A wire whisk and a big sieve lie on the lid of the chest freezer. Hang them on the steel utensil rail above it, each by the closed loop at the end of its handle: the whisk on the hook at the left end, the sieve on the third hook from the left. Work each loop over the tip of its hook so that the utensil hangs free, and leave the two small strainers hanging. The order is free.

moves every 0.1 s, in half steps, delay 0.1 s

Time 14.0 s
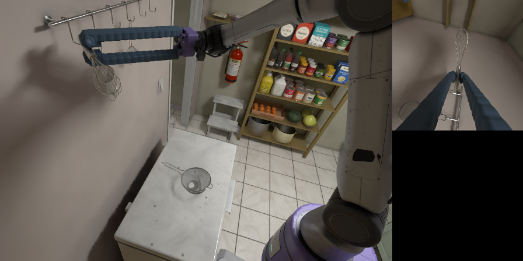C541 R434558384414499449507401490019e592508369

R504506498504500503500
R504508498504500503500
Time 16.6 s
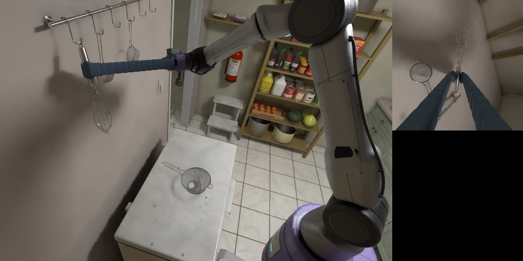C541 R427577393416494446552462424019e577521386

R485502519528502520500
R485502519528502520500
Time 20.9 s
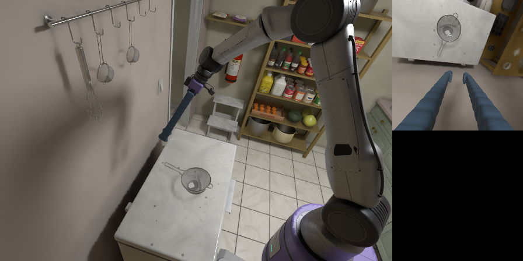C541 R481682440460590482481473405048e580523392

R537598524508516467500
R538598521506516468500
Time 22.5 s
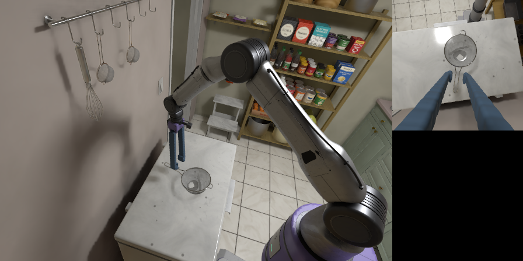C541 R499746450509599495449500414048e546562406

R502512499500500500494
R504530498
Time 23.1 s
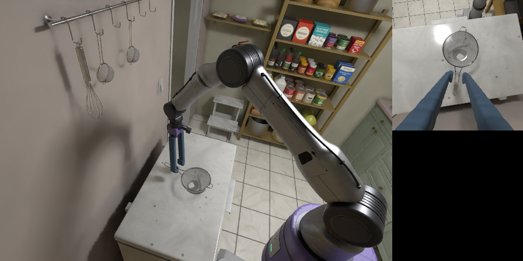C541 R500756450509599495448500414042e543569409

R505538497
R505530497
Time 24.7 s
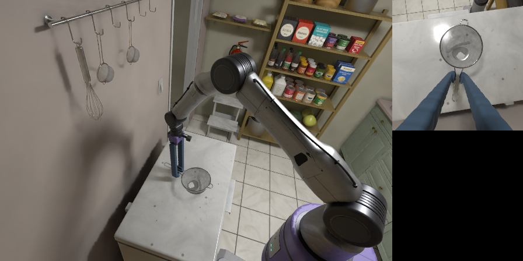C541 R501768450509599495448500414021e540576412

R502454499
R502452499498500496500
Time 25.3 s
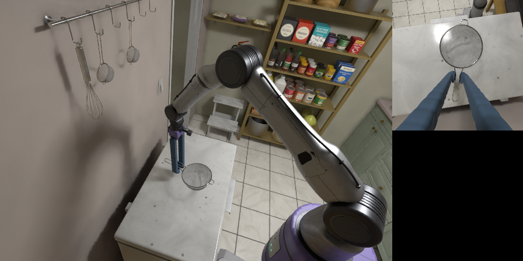C541 R501757450509600495448500414021e543568409

hold
hold
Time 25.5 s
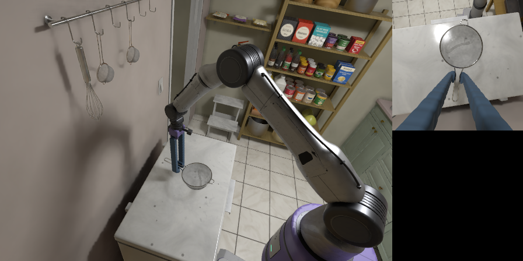C541 R501756450508600495448500414021e543567409

hold
R504476498
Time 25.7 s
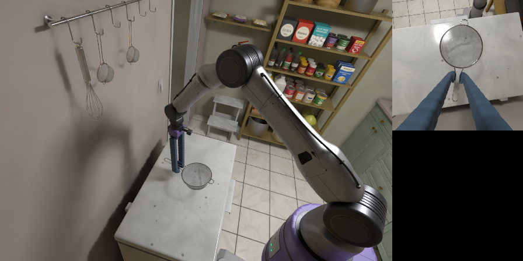C541 R500756450509600495448500414021e543568409

R502456499
R501432497
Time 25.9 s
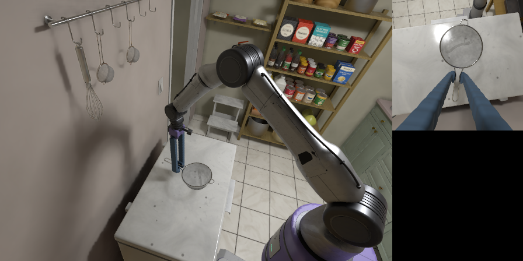C541 R500755450508600495448500414021e544566408

R498416496500500500500
R496404496499498503500
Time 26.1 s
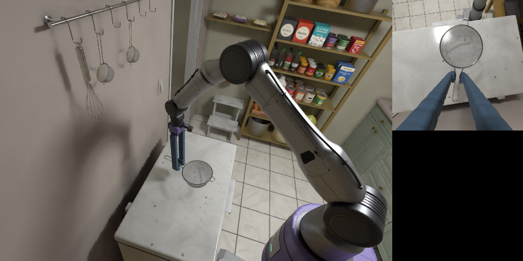C541 R500748450508600496448500414021e546562407

R490394494500496504500
R488390495501496506500
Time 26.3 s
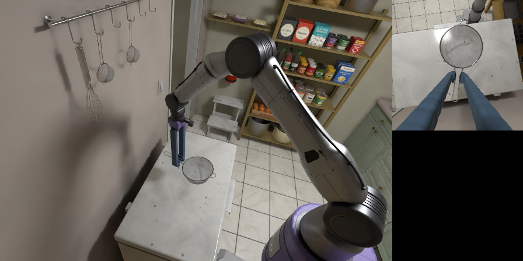C541 R500738449507600496449500414021e549554403

R489392492501496506500
R488394490502496508500
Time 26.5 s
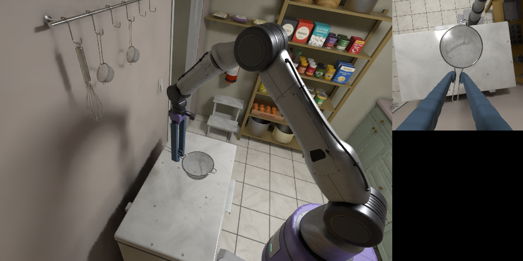C541 R498726449504600497450500413021e554546399

R487392493502496508500
R487390491502496508500
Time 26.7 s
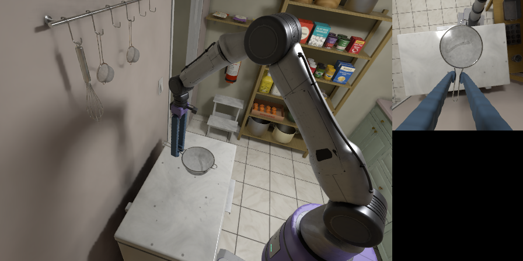C541 R497715448500600499452499413021e558539394

R487392491502496508500
R485394492502496508500
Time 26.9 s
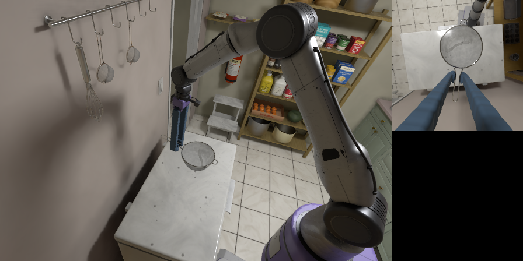C541 R495703447497600500453499412021e563532390

R487392491502494508500
R487392493503494510500
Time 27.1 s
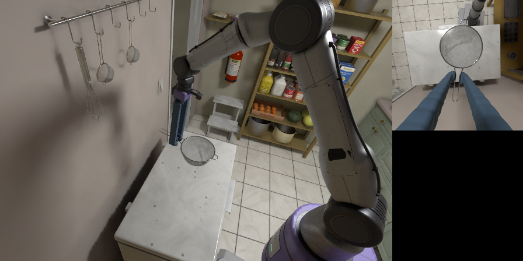C541 R493691446493600501454498411021e568526385

R487392491503496510500
R488392490503496510500
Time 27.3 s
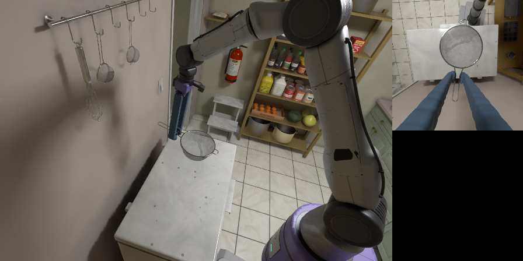C541 R491680446489599503457498410021e574520380

R487392491503494510500
R487392491503494510500
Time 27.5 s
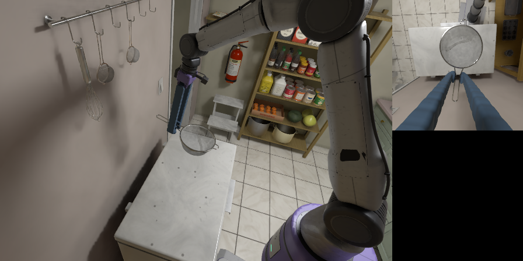C541 R490668445485599504458497409021e579515376

R487392491503496510500
R487394488503496510500
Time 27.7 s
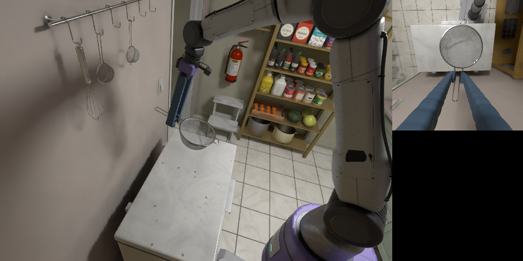C541 R488656444481598505460497408021e584512371

R486392489504494512500
R488392490504494512500
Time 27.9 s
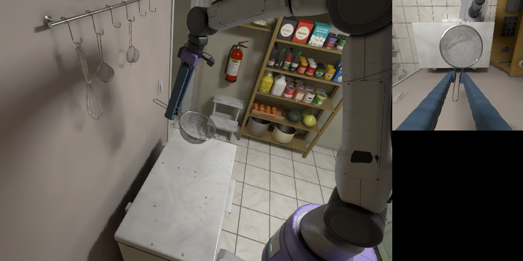C541 R487645443477597507461497408021e588508367

R488392490504496512500
R487392491504496512500
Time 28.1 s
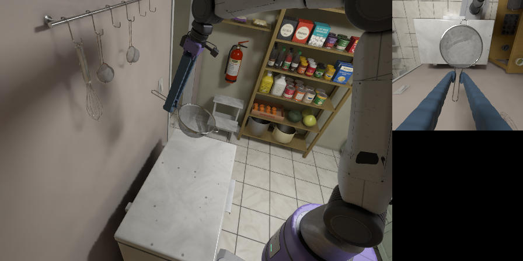C541 R485633441472596508464497407021e593505363

R486394489504494512500
R484392490504494512500
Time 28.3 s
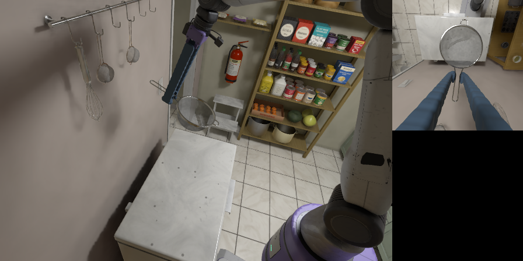C541 R483622440468594509465497406021e597503360

R485394492504496512500
R484394490505496513500
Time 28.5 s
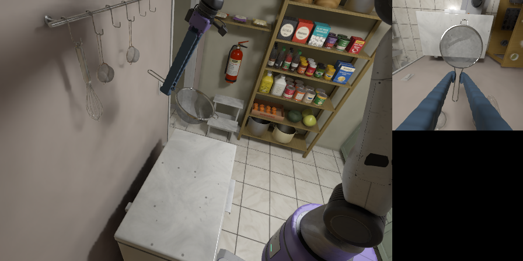C541 R481610439463592510467497405021e600501357

R480394492505494513500
R479392493505494513500
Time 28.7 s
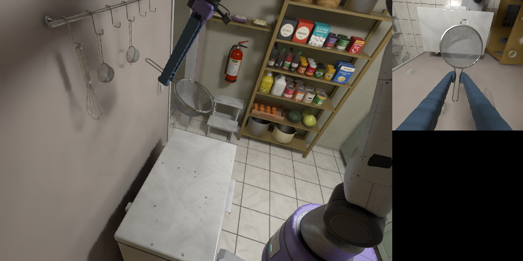C541 R479599439459590511469497405021e603500354

R469398496505496515500
R457404499506496517500
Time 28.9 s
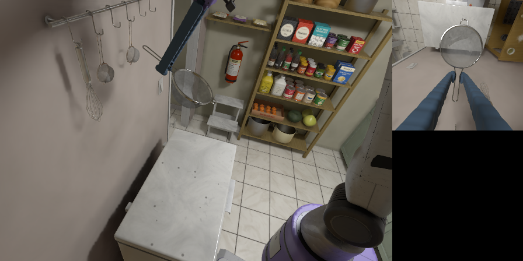C541 R477587438454588512471498404021e605499353

R448418504507496514500
R438452511505498513500
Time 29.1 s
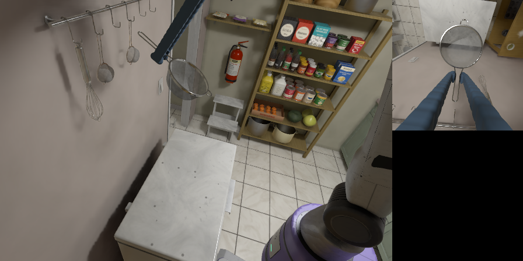C541 R472576438449585513473499404021e606499352

R434484515504500512500
R451498514502500508500
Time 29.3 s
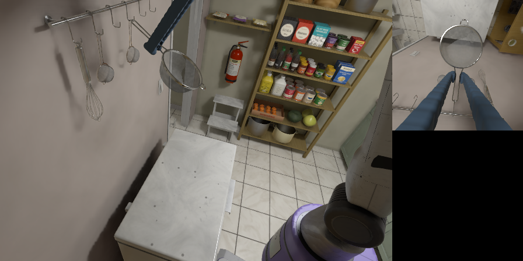C541 R466570439446583514473499404021e603500353

R475498508503502505500
R492496502
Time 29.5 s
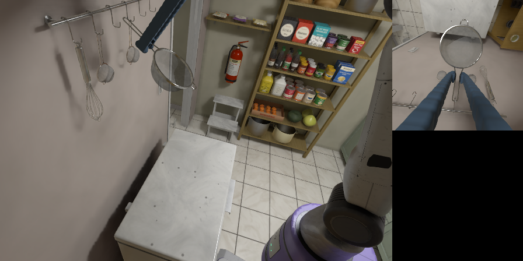C541 R459571440443581515474499404021e601501355

R501496497501500502500
hold
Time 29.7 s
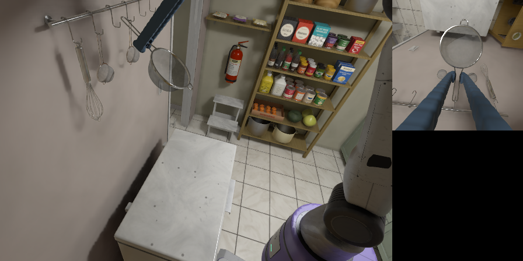C541 R458571441442580516473500404021e601501354

R503498501
hold
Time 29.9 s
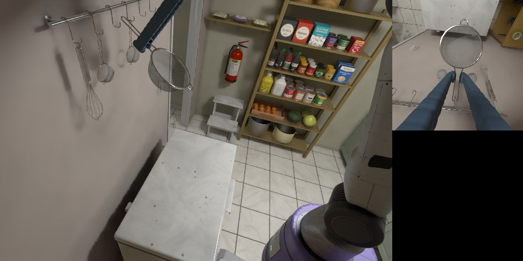C541 R458571441442580516473500404021e601501354

hold
R500496500
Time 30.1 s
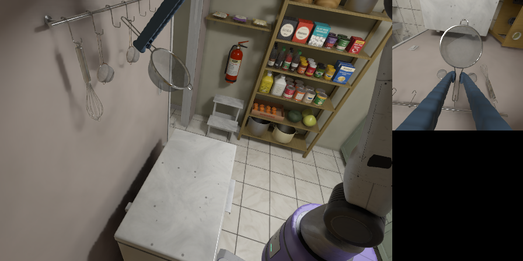C541 R458571441442580516473500404021e601501355

R497496499
R494498501
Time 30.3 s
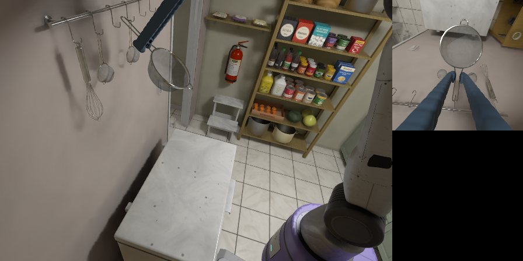C541 R457571441442580516473500404021e601501355

R492500502503500501500
R492500502503502501500
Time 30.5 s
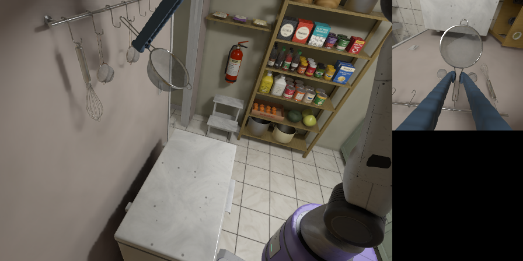C541 R456571441442580516473500404021e600501355

R492500502503502501500
R492504502503504501500
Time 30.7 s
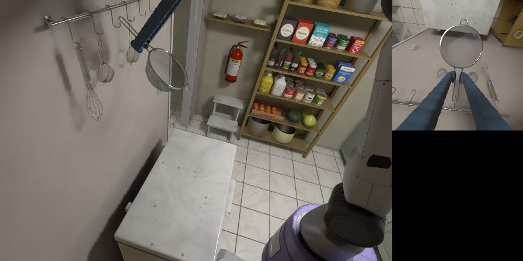C541 R455571442441579517472501404021e600501355

R490510503504504503500
R493512499504506504500
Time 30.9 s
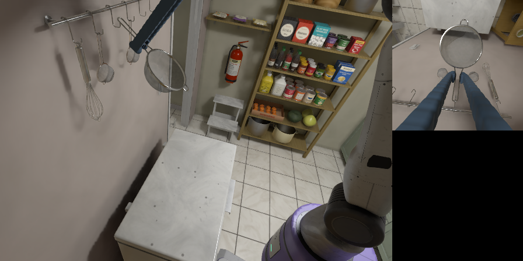C541 R454573442441578519471502404021e600501354

R496512497505510506500
R495514498509514509500
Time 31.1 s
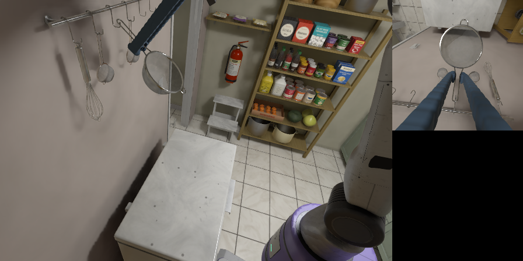C541 R453575443440576522468503405021e601500353

R491520500511516512500
R486522503513516518500
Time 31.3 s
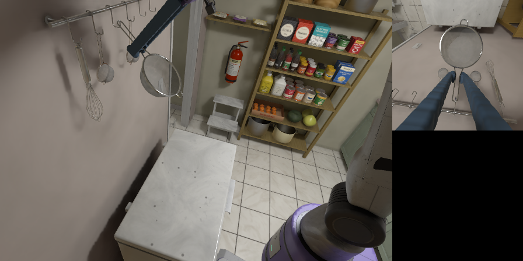C541 R451577443437572529463505407021e604499349

R482522505516516523500
R479518506517512525500
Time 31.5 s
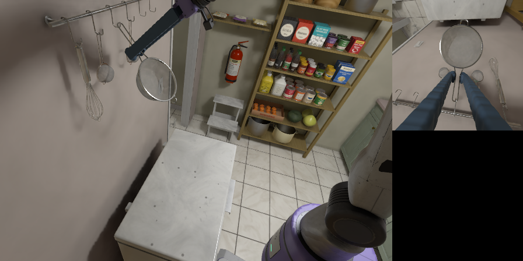C541 R449580443433565537457507410021e607497344

R476514510516510523500
R476510510510504520500
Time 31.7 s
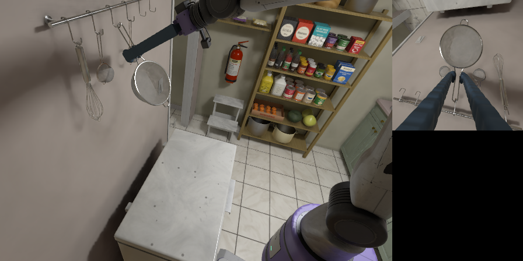C541 R447582444429554545452509413021e610496341

R479506508507500514500
R489502510506500513500
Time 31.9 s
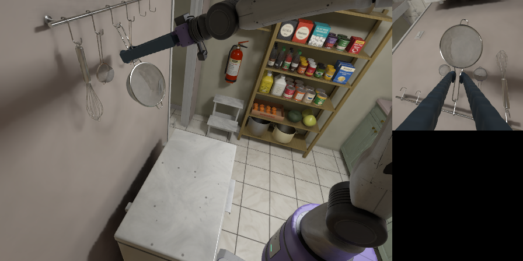C541 R444584445425547547451508413021e609497341

R490500503506498513500
R488502504505496513500
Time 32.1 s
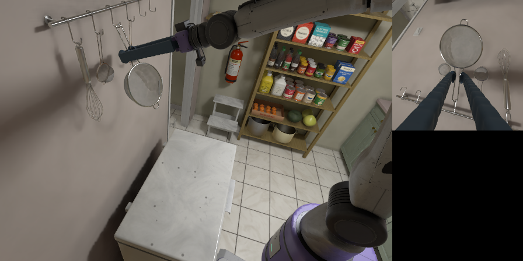C541 R442584446423541548450508414021e608497342

R479502511505492520500
R468504512507488528500
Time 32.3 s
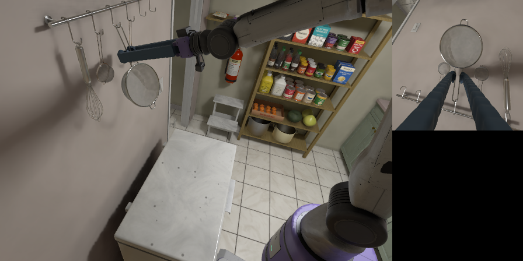C541 R441584447420536548452507413021e607497343

R468504507507486528500
R473502505504486525500
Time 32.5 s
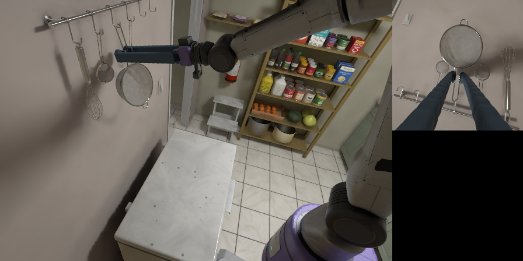C541 R436585448413522543457504410021e600500350

R482496500500488518500
R492496497500490509500
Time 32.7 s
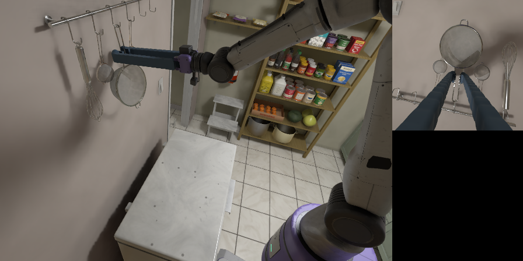C541 R434586449410516540460502408021e598501353

R496496497500494504500
hold
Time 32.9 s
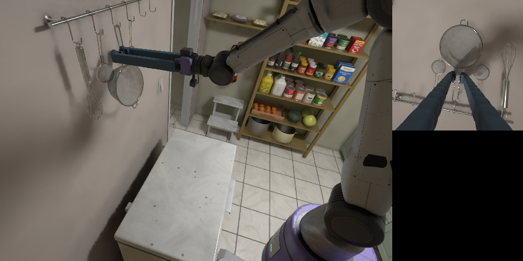C541 R433586448408513536463501407021e596503357

hold
hold
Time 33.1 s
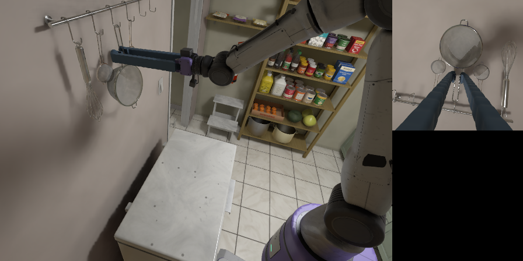C541 R433586448408513536463500407021e595503358

R504496498500500500524
hold
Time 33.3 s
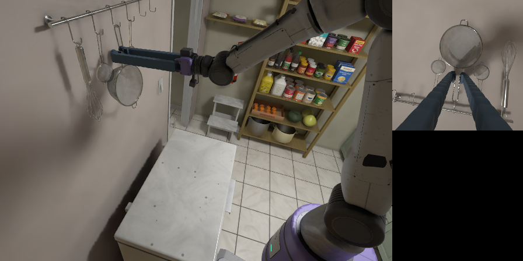C541 R433586448408513536463500407021e595503357

hold
hold
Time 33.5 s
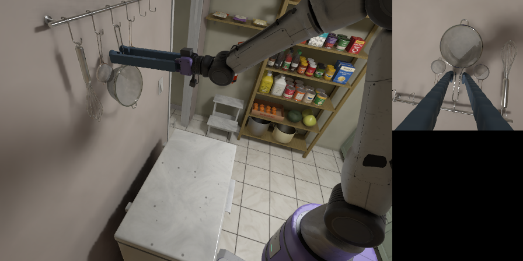C541 R433585448408513536463500407045e595503357

R504498500
R518498495
